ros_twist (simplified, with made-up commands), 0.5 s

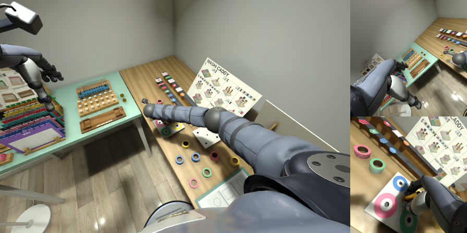R 598 -155 40, 0 0 -100, 31 -95 -1, 17, tips 15 29 124, 24 60 125, 6 61 125, -10 43 56, -22 42 51. L 475 173 495, 0 0 -100, -100 0 0, 96, tips 15 12 123, 21 -106 124, 4 -106 125, -13 -107 122, -28 -104 102. Base. Head -20 52. Camera 121 -25 727, 58 -21 -79, -34 -94 0

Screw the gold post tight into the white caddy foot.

right_twist: {linear: {x: -0.002, y: 0.000, z: 0.000}, angular: {x: 0.00, y: 0.00, z: -0.92}}
right_gripper: {position: 0.003}
right_thumb: {thumb_x: -0.001, thumb_y: -0.025, thumb_z: 0.008}
right_index: {index_x: 0.002, index_y: 0.009, index_z: 0.003}
right_middle: {middle_x: 0.000, middle_y: 0.015, middle_z: 0.006}
right_ring: {ring_x: 0.000, ring_y: 0.000, ring_z: 0.000}
right_little: {little_x: 0.000, little_y: 0.000, little_z: 0.000}
left_twist: {linear: {x: 0.000, y: 0.000, z: 0.000}, angular: {x: 0.00, y: 0.00, z: 0.00}}
left_gripper: {position: 0.096}
left_thumb: {thumb_x: 0.000, thumb_y: 0.000, thumb_z: 0.000}
left_index: {index_x: 0.000, index_y: 0.000, index_z: 0.000}
left_middle: {middle_x: 0.000, middle_y: 0.000, middle_z: 0.000}
left_ring: {ring_x: 0.000, ring_y: 0.000, ring_z: 0.000}
left_little: {little_x: 0.000, little_y: 0.000, little_z: 0.000}
cmd_vel: {linear: {x: 0.000, y: 0.000}, angular: {z: 0.000}}
head: {pan: 0.00, tilt: 0.00}
